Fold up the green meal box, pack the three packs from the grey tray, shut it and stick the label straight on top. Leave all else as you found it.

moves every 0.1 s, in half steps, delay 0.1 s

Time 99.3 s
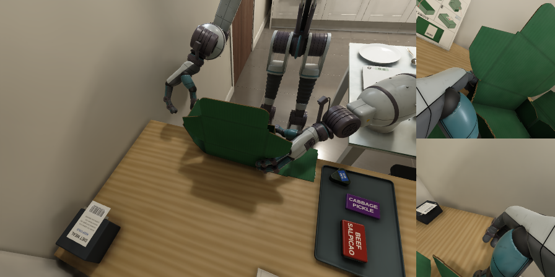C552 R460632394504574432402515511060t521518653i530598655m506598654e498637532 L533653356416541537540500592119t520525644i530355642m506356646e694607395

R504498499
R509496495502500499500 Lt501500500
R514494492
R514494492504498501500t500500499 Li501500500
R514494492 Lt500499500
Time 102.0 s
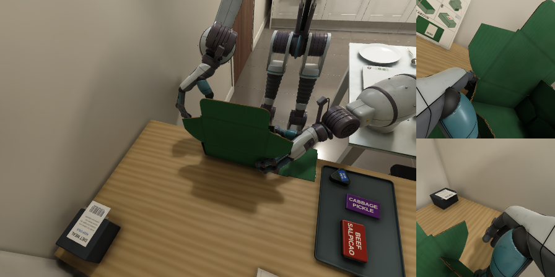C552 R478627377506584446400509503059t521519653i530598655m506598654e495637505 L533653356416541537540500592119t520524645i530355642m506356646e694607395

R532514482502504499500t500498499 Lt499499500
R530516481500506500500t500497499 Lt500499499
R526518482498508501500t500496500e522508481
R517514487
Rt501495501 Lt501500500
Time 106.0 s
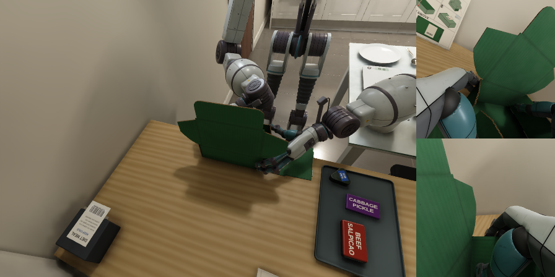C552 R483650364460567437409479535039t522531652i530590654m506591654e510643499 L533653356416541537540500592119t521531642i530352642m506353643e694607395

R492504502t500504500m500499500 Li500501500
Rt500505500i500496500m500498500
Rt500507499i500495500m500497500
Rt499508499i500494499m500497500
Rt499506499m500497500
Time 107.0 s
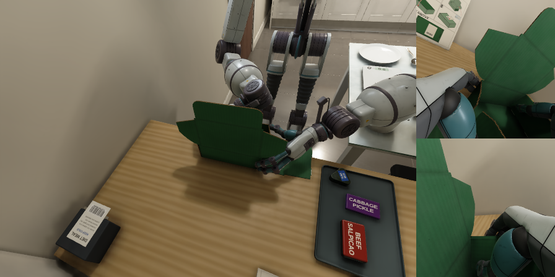C552 R482651364460567437409479535030t522536652i530587654m506586654e510643500 L533653356416541537540500592119t521531641i530353642m506353643e694607395

L497500503500498500500
Rm500499500 L493500504500496500500
Rt500505499i500494499m500498500 L490502507500494500500
Rt500506498i500493498 L489500505500494500500
R499502498t500508498i500492498m500498499 L490500507500494500500
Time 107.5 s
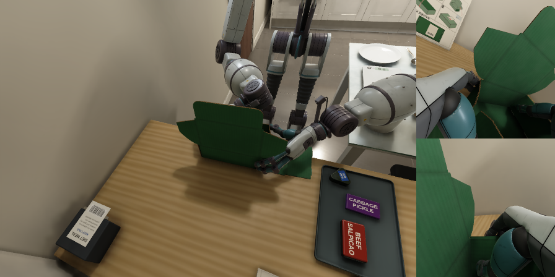C552 R482651364460567437409479535029t522536653i530586655m506585654e510643500 L532653357415541534538500593119t521531641i530353642m506353643e693612400

R497500497t500509498i500492498m500498499 L491500505500494500500
R496500495501498498500t500507499 L494500502
R494500495t500501500i500496500m500500501 L497500497
R494500493502498499500m500500501 L502500491500498500500
R494502495504498499500 L504502493
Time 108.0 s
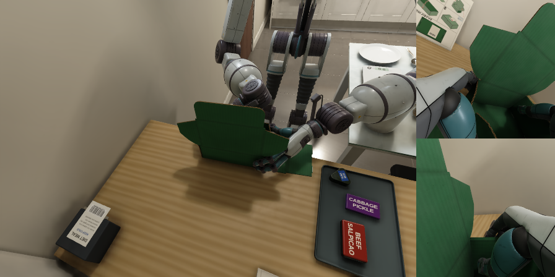C552 R481651363461568437408480534023t522540652i530583654m506583654e509642499 L530653357414541532535500594119t521531641i530353642m506353643e692616404

R494502495t500502500 L504502493
R494502495t500504499i500496499m500498499 L502500493
R494502495501498498500t500505499i500496499 L502500491
R494502495t500507498i500495498m500498499 L502500491
R494502495503498497500t500502500i500497500m500500501 L502500491
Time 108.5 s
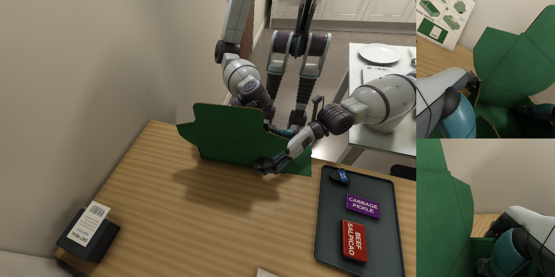C552 R480651362463570438407480533021t522540652i530582654m506582653e509642498 L531653355414541531534500594119t521531641i530353642m506353643e692615403

R494502495 L502500493
hold
Rt500503499i500497499m500498499
Rt500505499i499496499
Rt500507498i499495498m500497499
Rt499505499i500496499m500499500
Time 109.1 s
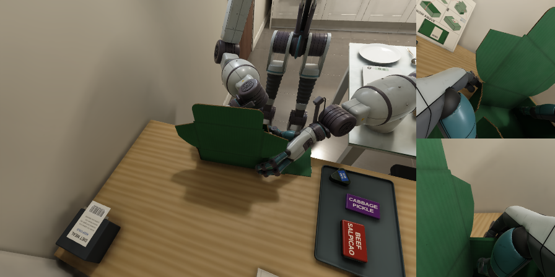C552 R479651361465571439407481532018t523541652i530581654m506580654e508642498 L532653354414541531534500594119t521531641i530353642m506353643e692615402

Rt500506499i500495499
Rt500507498i500494499m500499500
Rt500509497i500493498m500498499
Rt500510497i500492498m500497499
Rt500510497i500491498
R498504501t500511497
R498508501
R498510501m500497499
R498512499
R498512499
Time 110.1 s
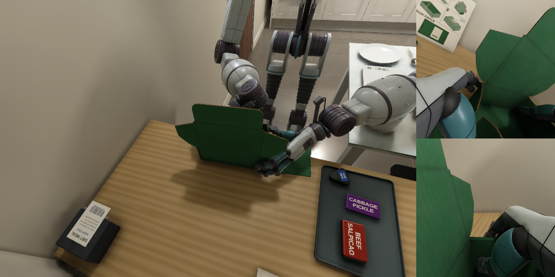C552 R479651362464570438407481532017t524542652i530580654m506579653e508642498 L532653354414541531534500594119t521531641i530353642m506353643e692615402

R498514499
R498516499e494498502
R498518499
R496518499t497509497i499490497
R496520499
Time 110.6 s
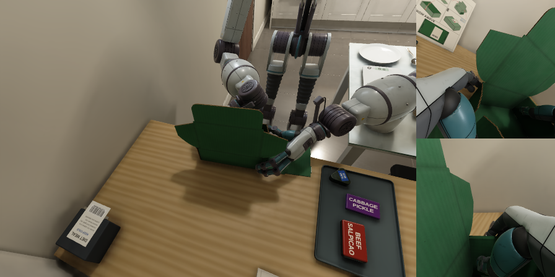C552 R479652362464570438407481532016t526543652i530581655m506579653e508642498 L532653354414541531534500594119t521531641i530353642m506353643e692614402

R496520499t497510497i499491497
R495522497
R495522497
R495524497
R493524498
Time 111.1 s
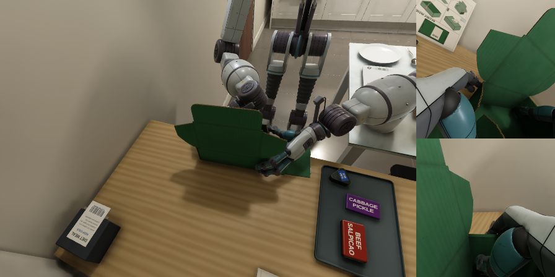C552 R479653362464570438407481532016t528545651i530582654m506580653e508642499 L532653354414541531534500594119t521531641i530353642m506353643e692615402

R493526498
hold
R497502497500500500500 L497502497
R497500497502500499500
hold
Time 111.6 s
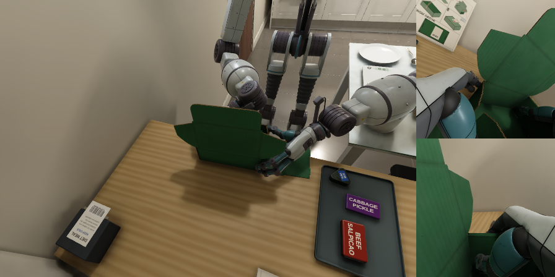C552 R479653362465570438407481531016t529545651i530582654m506580654e508642499 L532654354414541531534500594119t521531641i530353642m506353643e692615402

hold
hold
hold
R501504496512502497500t496508498i500490498m500496499
R502508493523502493500t498503499i500496499m500498499
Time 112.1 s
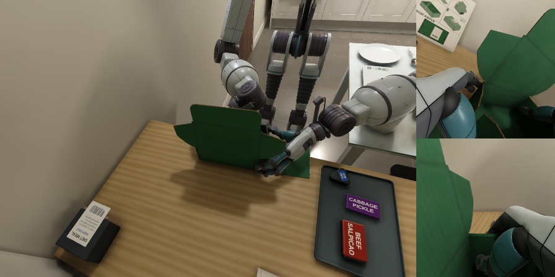C552 R479653362465572440407481531016t528545651i529582654m506581654e508642498 L531653354414541531534500594119t521531641i530353642m506353643e692615402

R503512491529500491500t500499500i500501500m500500499
R504516493527500494500m500500499 L500504500
R503516495519500494500m500500499
Rt499499500i500499500
Rt499498500i500500499m500501500
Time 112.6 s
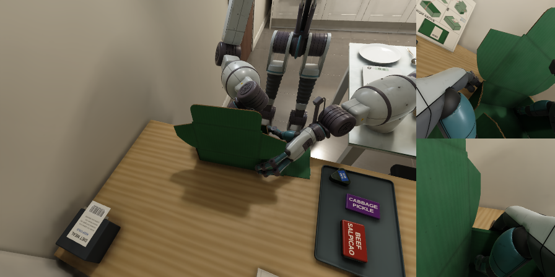C552 R479655361469583453406481529022t529542651i529586655m506583654e509641491 L531653354414541531534500594119t521531641i530353642m506353643e692615402

Ri500501499
Rm500501500
Rt493501500i500494499m500499500
Rt494508498i500489498m500496499
Rt495506499i500492499m500497499
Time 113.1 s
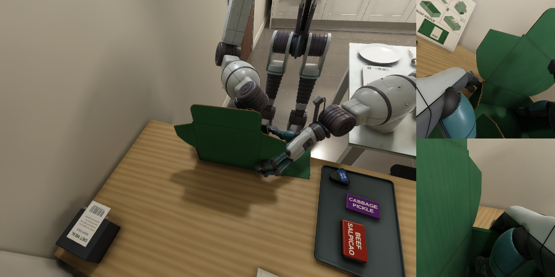C552 R479655361469583453406481529023t526541652i529584654m506583654e509641491 L531653354414541531534500594119t521531641i530353642m506353643e692615402

Rt499508498i500493499
Rt499510497i500492498m500498499
Rt500513496i500490498m500497499
Rt500515495i500488497m500496499
Rt501517495i500487497m500495499
R498500501499500496500t501519493i500485496m500494498
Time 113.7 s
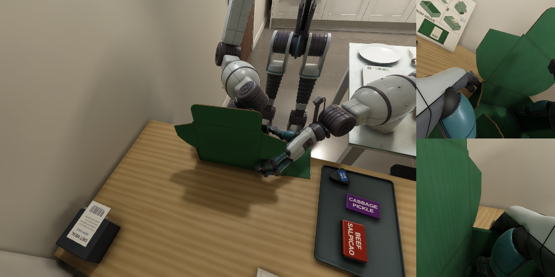C552 R480655361469583453406481529021t526542651i529584654m506582653e510641491 L531653354414541531534500594119t521531641i530353642m506353643e692615402

R496498501496500487500e495498504
R494496502494500479500t501516495
R494494502493500477500t501509497i500492498m500498500
R497496503494500481500t502510497i500492498m500498500
Rt502508498i500494499
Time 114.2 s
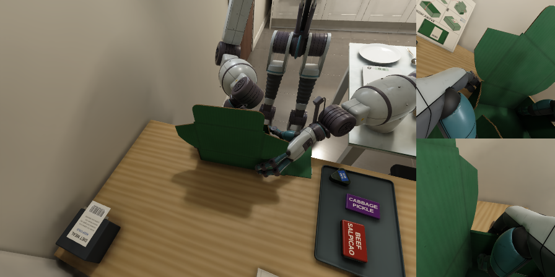C552 R479655361480584450405495529012t525547650i530579653m505579653e510641492 L531653354414541531534500594119t521531641i530353642m506353643e692615402

Rt503509498i500493499m500497500
R500502500t503510497
Rt503512496i499493498m500496499
Rt503514496i499491498m500495499
Rt504516494i499490497
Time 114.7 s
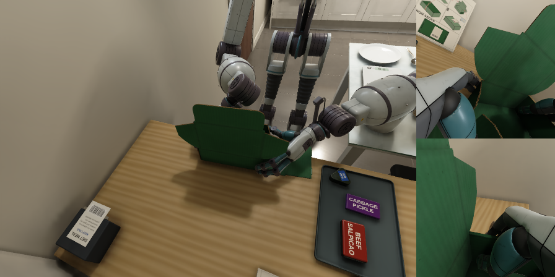C552 R479654361482584449404498529011t526546651i529578654m505578653e510641492 L531653354414541531534500594119t521531641i530353642m506353643e692615402

Rt504518493i500488497m501494498
Rt505519492i500488496
Rt505519492i500487496m501494498
Rt504516494
hold
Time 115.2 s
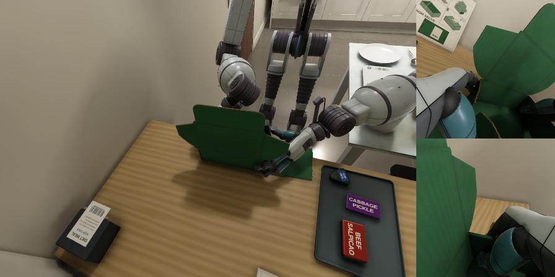C552 R479654361482584449404498529004t527551650i529575653m506575653e510641492 L531653354414541531534500594119t521531641i530353642m506353643e692615402

Rt504517493m500495498
Ri500488496m500494498
hold
R500502500
R501504502
hold
Rt505518493
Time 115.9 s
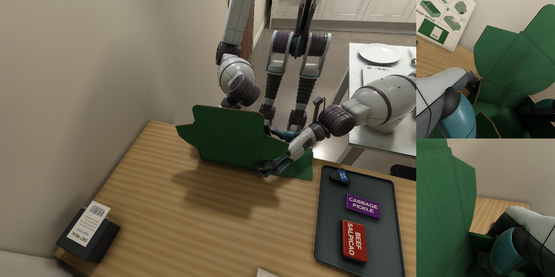C552 R479655361482584449404498529004t527551651i530575653m506575653e510641492 L531653354414541531534500594119t521531641i530353642m506353643e692615402

hold
hold
R500502500497500505500
R502502501492500517500
R505504503489500526500
R506504505484500530500
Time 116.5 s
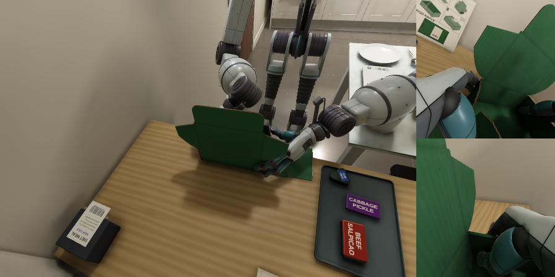C552 R479655361474580446405489529003t528551651i530575654m506574653e510642495 L531653354414541531534500594119t521531641i530353642m506353643e692615402

R505506503479498527500t505518492i499486495m500494498e492502536
R503512503473496521500
R501512504476496511500
hold
Rt495516494i501484495
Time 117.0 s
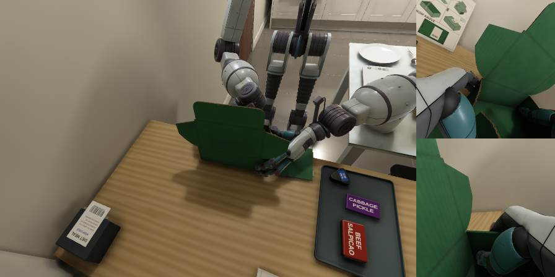C552 R479655362465567434406480529002t530552650i529576654m506573652e508642502 L532653354414541531534500594119t521531641i530353642m506353643e692614402

hold
hold
hold
hold
R499514502486500502500
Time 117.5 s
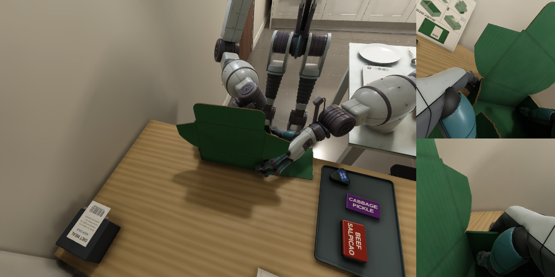C552 R480655362465568435406480529003t528551651i530575654m506573653e509642502 L532653354414541531534500594119t521531641i530353642m506353643e692615402

R499518502483498505500
R499524504481498506500
R499528502480498504500
hold
R498530501482500503500
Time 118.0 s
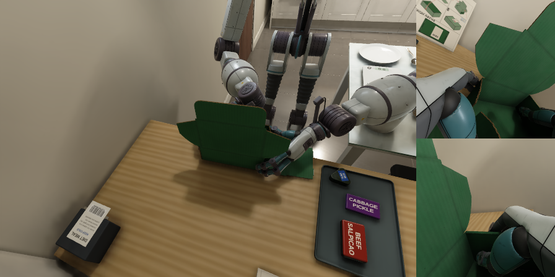C552 R480655362467565432406480527003t528551651i530575654m506573652e508642504 L532653354414541531534500594119t521531641i530353642m506353643e692614402

hold
hold
R498518501490504501500t497513495i499489496m500497499 L516492491500498500500
R498510499498506499500t499504499i500496499m500499500e504502493 L535490485499498498500
R496502495503508495500t500499500i500501500m500501500e504500480 L549488481497498497500
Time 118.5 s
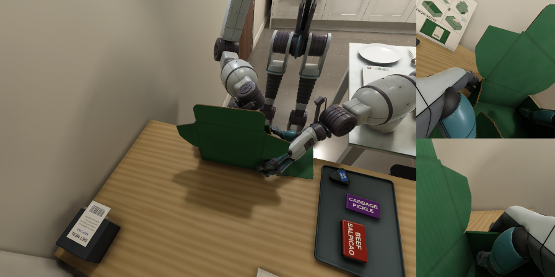C552 R480656362468569436406481527003t528551652i530576654m506573653e508642502 L535653353414541530533499594119t521531641i530353642m506353643e695614403

R496494493508508491500 L551486481495502497500
R496492493507506489500t499499500i500501500m500501500 L545488484493508496500
R496494495505504490500i500501500m500501500 L541488484489514493500
R498500501505502490500t500498500i500503500m500503500 L538490487489518491500
R498500501507502489500t498489500i500507500m500508500 L538490487489518491500
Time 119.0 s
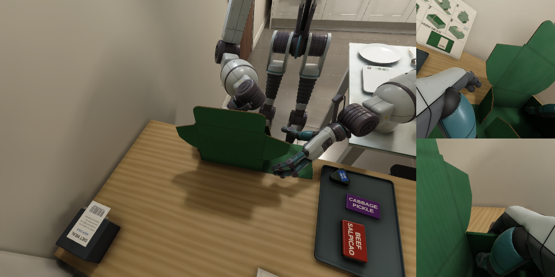C552 R479655361471576442405487529009t528548652i530578654m506576653e509642497 L546650349418548533540505592119t521531641i530353642m506353643e704598393

Rt495481501i500510500m500512501 L536490487489518493500
Rt495481501i500511500m500513501 L535492490491518492500
Rt496484501i500511500m500513501 L534492488491518492500
Rt498488500i500511500m500512500 L532492488491518492500
Rt498490500i500510500m500510500 L531492487489518493500
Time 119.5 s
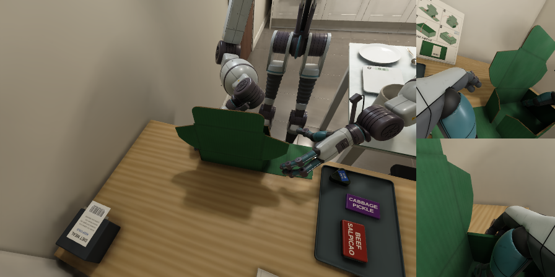C552 R479654361473578444405489530049t523525653i530594655m506594654e510642496 L555647346426555539553510584119t521531641i530353642m506353643e706572377

Ri500505500m500505500 L532492488489518491500e485408456
Rm500501500 L538490487488520489500e484406461
Ri500499500 L542486486486524487500e483404463
L533488486489520491500e485424471
R501504502501500498500 L519496492e489460484
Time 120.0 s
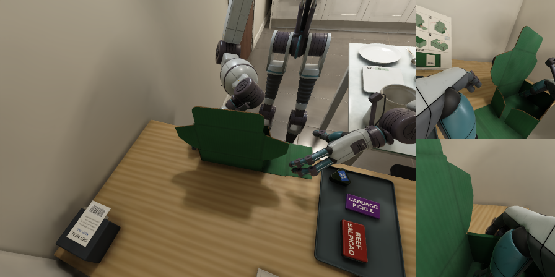C552 R479654361473578444405489530060t521518653i530598655m506599654e510642496 L564643343437565543566515574119t521531641i530353642m506353643e703551369

Le491486492
hold
hold
hold
hold
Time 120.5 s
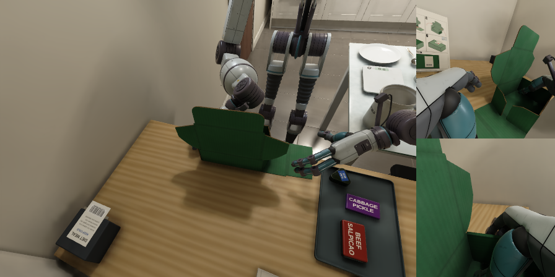C552 R479655362474579444405489530060t521518653i530598655m506599654e510642496 L565644343439565544567514572119t521531641i530353642m506353643e703549368

L499504502
R500502500 L499506502
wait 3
Lt500500501i500501501
Lt501496504i500506505m500503503
Lt500490508i500511508m500509507
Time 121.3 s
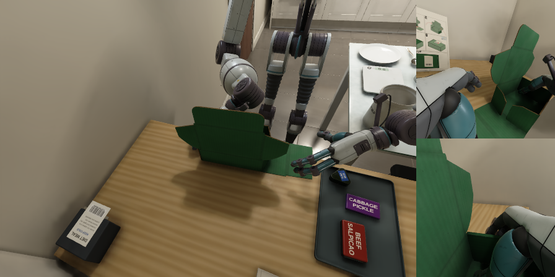C552 R479655361474579444405489530060t521518653i530598655m506599654e510642496 L565644343439565544568514572119t521531642i530354643m506353643e702550368

Lt500485509i500513509m500509508
Lt501486507i500512507m500511507
Lt500491503m500510505
hold
hold
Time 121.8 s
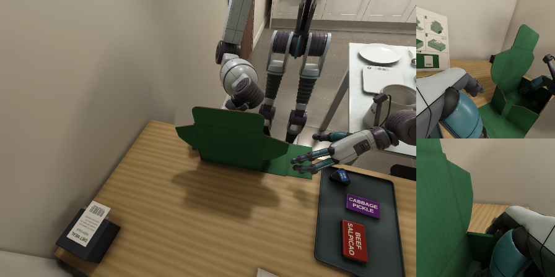C552 R479655361474579444405489530060t521518653i530598655m506599654e510642496 L565644343439565544568514572119t522515652i530369653m506367654e702550368

R498500501501488502500 L509502522498506486500t500495502i500501501m500502501
R498498499503476503500 L516502545496512474500t500492501i500504501m500505500
R496498499506466505500e444484537 L519500563496516464500t500490501i500507501m500508500
R496498499507462504500 L521506571496518459500t500489501i500509501m500510500e439378462
R496500501507462502500 L525506570496520457500t500490500i500510500m500511500
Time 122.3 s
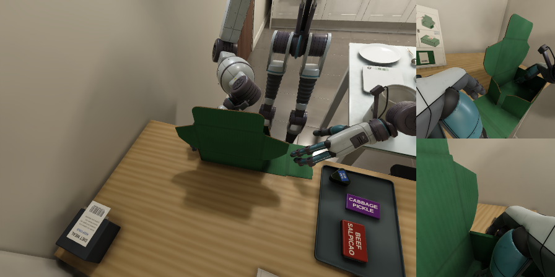C552 R479654361481580443402486513060t521518653i530598655m506599654e501639502 L568645353454575547574503567108t522504653i530376655m506376654e696532363

R499498498505464503500 L522504554496516464500t500489500i500510500m500511500
R501498498504466501500 L515500529496510478500t500489500i500510500m500511500
R501498498504472501500 L507502510t500489500i500511500m500511500
Lt500489500i500511500m500511500
Lt500497500i500511500m500511500
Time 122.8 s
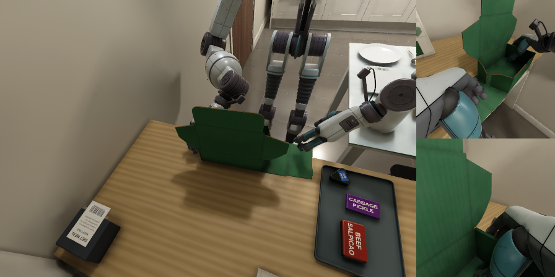C552 R479654361495583444402484486060t521518653i530598655m506599654e490635508 L572646362473584548579491561075t521488653i530393655m506393654e686517359

Lt500498500i500504500m500505500
L500500500t500498500i500504500m500504500
hold
Lt500499500i500503500
Li500501500
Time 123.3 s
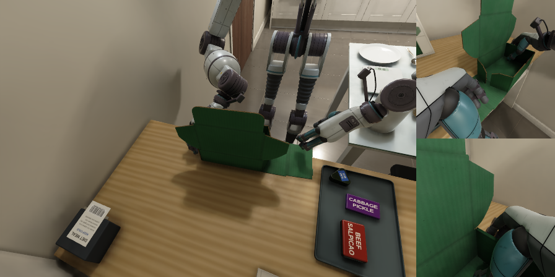C552 R479654361495582444402484485060t521518653i530598655m506599654e490635508 L572646362474584548579490560061t522483653i530402655m506402654e685517359

Lt500499500
Lt500499500
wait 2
R501502502
L498500501
R500502500 L493502504498500501500
L486504508494500502500
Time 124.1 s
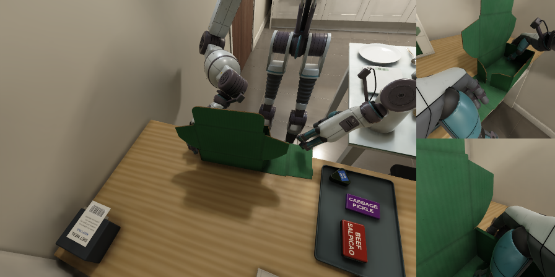C552 R480654361495582444402484485060t521518653i530598655m506599654e490635508 L572646362474584548579490560060t522482653i530402655m506402654e685517359

L481504512493502504500
L479506513491502505500
L475504514491502505500
L472506517488500503500e516546506
L472504517487500504500e523554508
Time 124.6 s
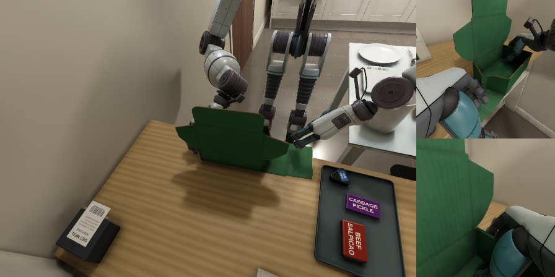C552 R480654361495582444402484485060t521518653i530598655m506599654e490635508 L567647365472586543580496560060t522482653i530402655m506402654e687525359

L474504518484500503500e528560510
L478502517484500501500e529562512
L481500514484500501500e530562516
L487498512483500499500e533564519
L493502512484502496500e533566521
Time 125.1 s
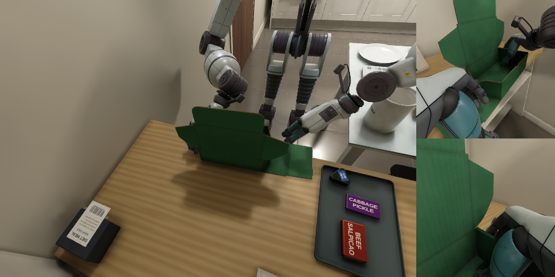C552 R479654361495582444402484485060t521518653i530598655m506599654e490635508 L561648368472591531580505559060t522482653i530402655m506402654e693539362

L501500510483502492500e536566525
L509496508483502491500e538560528
L517498508484502488500e538558530
L525498507486502487500e536554531
L531498505487504485500e536548531
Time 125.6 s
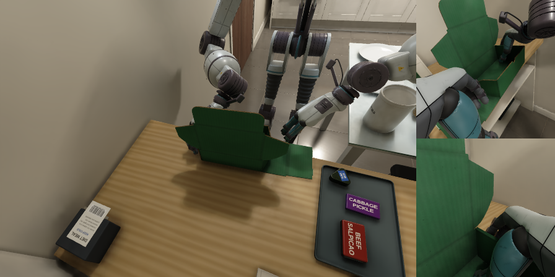C552 R480654361495582444402484485060t521518653i530598655m506599654e490635508 L563648369480596518582506557060t522482653i530402655m506402654e702553369

L535496504487506485500e534544532
L538496503489506483500e532538532
L543498504490506482500e532534532
L543496504491508484500e530528531
L543498506493508483500e527524527
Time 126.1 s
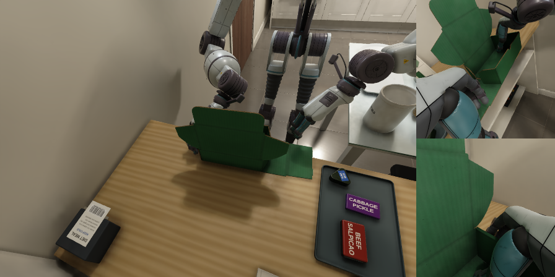C552 R479654361495582444402484485060t521518653i530598655m506599654e490635508 L573647370495599509585499553060t522482653i530402655m506402654e710562377

L539498505495508485500e524520524
L537496504496506487500e521516521
L532496503497506488500e518512518
L526498505497504490500e512510513
L520496503498504492500e509506510
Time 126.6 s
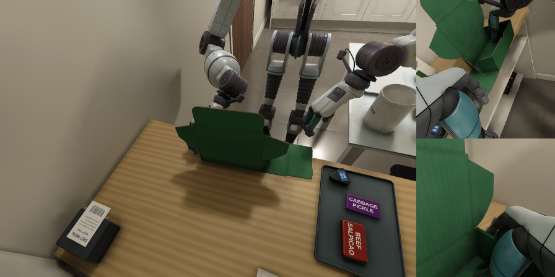C552 R480655361495583444402484485060t521518653i530598655m506599654e490635508 L583647371507600505588492548060t522482653i530402655m506402654e715566382

L513498502e504504507
Le501504504
L502500499499500498500
hold
hold
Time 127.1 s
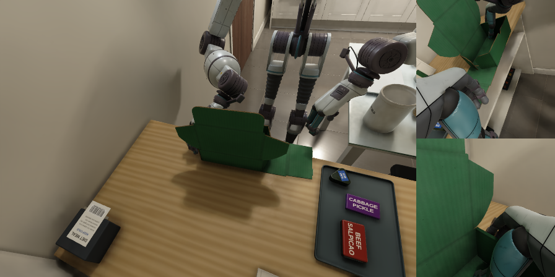C552 R480655361495583444402484485060t521518653i530598655m506599654e490635508 L586646371510599504588489547060t522482653i530402655m506402654e716567383

hold
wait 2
L499498498
L499496498
hold
hold
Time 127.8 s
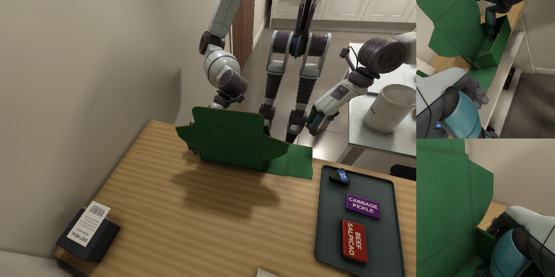C552 R480654361495582444402484485060t521518653i530598655m506599654e490635508 L586646371510599504588489547060t522482653i530402655m506402654e716567383

hold
R498504501500494500500 L499508504489506497500
R498508501501490502500 L499518511474512495500
R496514501501492502500 L499532517460516491500
R498516501 L499538519453518489500
R500520500 L497540520449520488500
